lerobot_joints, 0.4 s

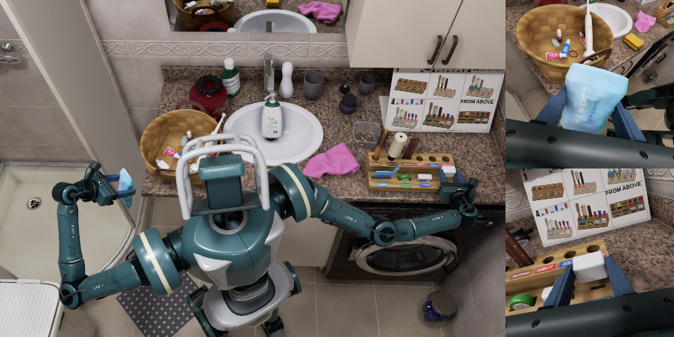R joints -53 37 100 40 -60 71 -87, -67 -826 972, 80 -53 -29, -56 -83 -1, 46. L joints 28 48 -2 119 -78 92 -34, 397 200 1091, 14 -77 -63, -98 -18 0, 61. Torso joints 424. Base. Camera -460 182 2327, 48 -25 -84, -49 -87 -2
{"right_j1.pos": -53.2, "right_j2.pos": 36.7, "right_j3.pos": 100.4, "right_j4.pos": 40.1, "right_j5.pos": -60.3, "right_j6.pos": 71.1, "right_j7.pos": -86.5, "right_grip.pos": 41, "left_j1.pos": 27.6, "left_j2.pos": 48.5, "left_j3.pos": -1.8, "left_j4.pos": 118.9, "left_j5.pos": -77.9, "left_j6.pos": 92.2, "left_j7.pos": -34.3, "left_grip.pos": 56, "t1.pos": 423.8, "forward.pos": 0.0, "left.pos": 0.0, "turn_left.pos": 0.0}

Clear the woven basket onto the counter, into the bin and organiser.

{"right_j1.pos": -53.1, "right_j2.pos": 36.7, "right_j3.pos": 100.7, "right_j4.pos": 40.2, "right_j5.pos": -60.6, "right_j6.pos": 71.2, "right_j7.pos": -86.4, "right_grip.pos": 37, "left_j1.pos": 27.8, "left_j2.pos": 48.4, "left_j3.pos": -1.8, "left_j4.pos": 118.9, "left_j5.pos": -77.9, "left_j6.pos": 92.3, "left_j7.pos": -34.1, "left_grip.pos": 54, "t1.pos": 418.6, "forward.pos": 0.0, "left.pos": 0.0, "turn_left.pos": 0.0}
